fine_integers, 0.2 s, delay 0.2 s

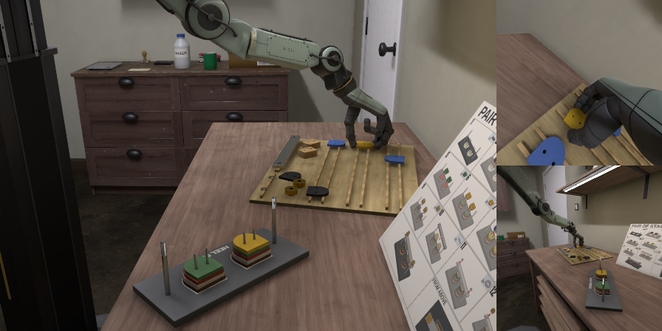R 686 407 29, 0 0 -100, 96 28 0, 45, tips 19 23 149, 31 87 150, 8 87 150, -13 49 72. Base. Camera 737 -925 452, -27 90 -35, 96 28 -2
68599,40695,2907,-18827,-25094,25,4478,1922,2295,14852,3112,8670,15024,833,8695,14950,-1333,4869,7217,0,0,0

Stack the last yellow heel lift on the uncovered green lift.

68575,40683,5798,-18827,-25095,24,3031,2022,3371,14680,3062,8077,14936,841,8299,14869,-1336,5029,6816,0,0,2
